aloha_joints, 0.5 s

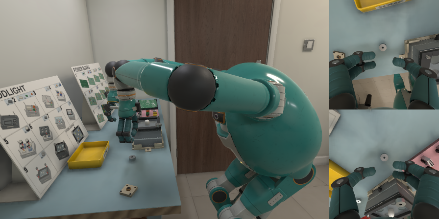R joints 131 49 -86 75 -75 90 4, 602 -88 70, 0 0 -100, -64 -77 0, 34, tips 0 -26 129, 12 25 131, -12 25 130. L joints 127 67 -79 101 -75 92 -42, 520 159 81, -1 0 -100, -25 -97 0, 34, tips 0 26 130, 12 -25 131, -12 -25 131. Torso joints 317. Base. Camera 437 776 365, -6 -96 -28, -100 7 -3
[2.219, 1.175, -1.380, 1.771, -1.312, 1.604, -0.726, 0.27, 0.000, 0.026, 0.130, 0.012, -0.025, 0.131, -0.012, -0.025, 0.131, 2.286, 0.847, -1.495, 1.301, -1.309, 1.567, 0.068, 0.27, 0.000, -0.026, 0.129, 0.012, 0.025, 0.131, -0.012, 0.025, 0.130, 0.317, 0.000, 0.000, 0.000]

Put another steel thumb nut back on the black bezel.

[2.193, 1.180, -1.451, 1.799, -1.353, 1.512, -0.263, 0.27, 0.000, 0.026, 0.130, 0.012, -0.025, 0.131, -0.012, -0.025, 0.131, 2.230, 0.842, -1.469, 1.306, -1.357, 1.547, -0.411, 0.26, 0.000, -0.026, 0.129, 0.012, 0.025, 0.130, -0.012, 0.025, 0.131, 0.317, 0.000, 0.000, 0.000]
